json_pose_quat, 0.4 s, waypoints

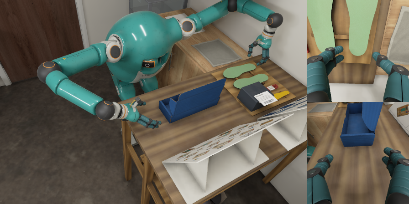R 466 -226 916, 6 85 -53, 100 -7 0, 116, tips 0 -67 146, 12 66 147, -12 66 147. L 430 507 940, 0 -5 -100, -100 9 0, 67, tips 0 43 146, 12 -41 147, -12 -41 147. Base. Camera 992 -602 1716, -54 40 -74, 53 84 7
{"right": {"position": [0.466, -0.226, 0.916], "rotation": [0.332, -0.641, -0.596, -0.352], "gripper": 0.116, "thumb": [0.000, -0.067, 0.146], "index": [0.012, 0.066, 0.147], "middle": [-0.012, 0.066, 0.147]}, "left": {"position": [0.430, 0.507, 0.940], "rotation": [0.018, 0.675, -0.738, 0.018], "gripper": 0.067, "thumb": [0.000, 0.043, 0.146], "index": [0.012, -0.041, 0.147], "middle": [-0.012, -0.041, 0.147]}, "base": [0.000, 0.000, 0.000]}

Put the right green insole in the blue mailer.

{"left": {"position": [0.432, 0.507, 0.887], "rotation": [0.018, 0.672, -0.740, 0.018], "thumb": [0.000, 0.043, 0.145], "middle": [-0.012, -0.042, 0.147]}}
